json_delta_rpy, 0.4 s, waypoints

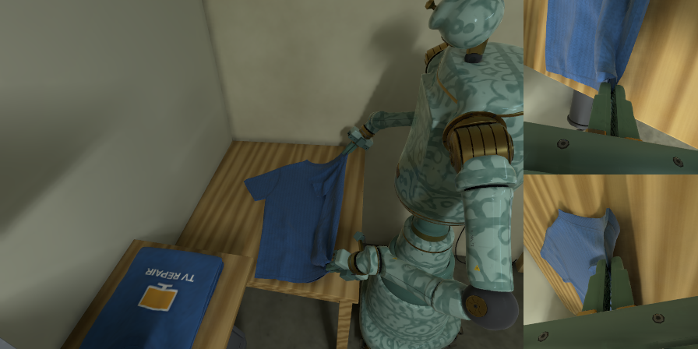R 328 -367 91, 63 17 -76, -77 -4 -64, 4. L 333 265 89, 62 -26 -74, -77 -1 -64, 3. Base. Camera 285 889 1042, 27 -72 -64, -96 -25 -12

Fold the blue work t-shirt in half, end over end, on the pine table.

{"right": {"position": {"x": -35.4, "y": -0.6, "z": -31.7}, "rotation": {"roll": 0.1, "pitch": 3.2, "yaw": 0.0}, "grip": 0.05}, "left": {"position": {"x": -34.6, "y": -0.2, "z": -31.7}, "rotation": {"roll": 0.1, "pitch": 2.9, "yaw": -0.1}, "grip": 0.05}, "base": {"forward": 0.1, "left": 0.0, "turn_left": 0.0}}
